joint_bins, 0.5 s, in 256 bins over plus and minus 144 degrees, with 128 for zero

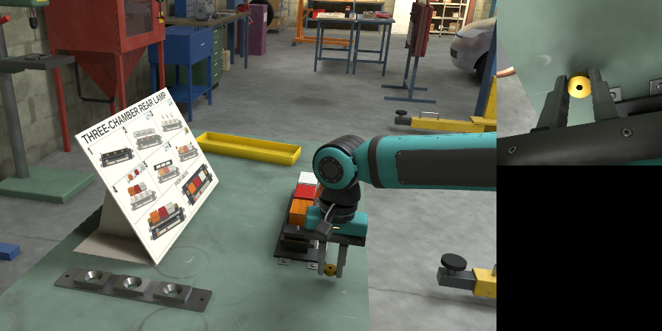R joints 50 -20 127 0 74 63, 303 -287 30, 0 0 -100, 92 -39 0, 23. Camera 604 386 546, -18 -90 -39, -98 18 3

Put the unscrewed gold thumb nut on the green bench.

128 128 129 128 127 128 98
